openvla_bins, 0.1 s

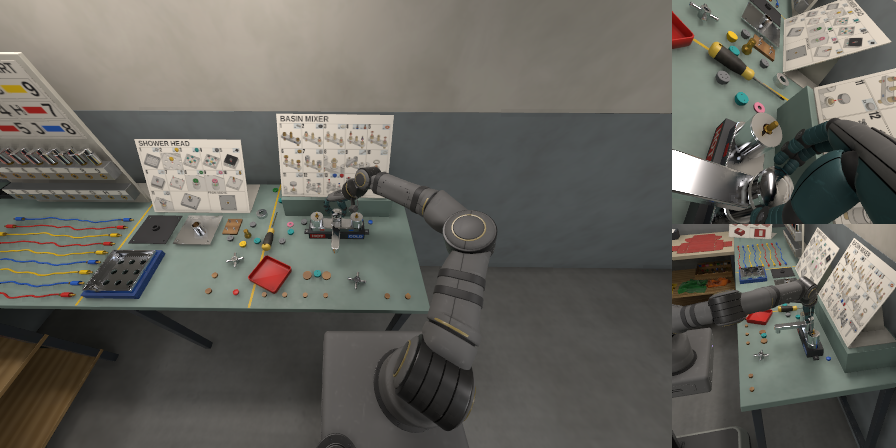R 0 -43 826, 2 64 77, -88 -36 32, 43, tips 12 12 104, 20 67 105, 5 67 106. Base. Head 0 50. Camera 1526, 0 -64 -77

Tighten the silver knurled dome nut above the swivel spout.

128 128 128 128 123 122 134 128 128 128 128 128 128 128 128 128 128 128 128 128 128
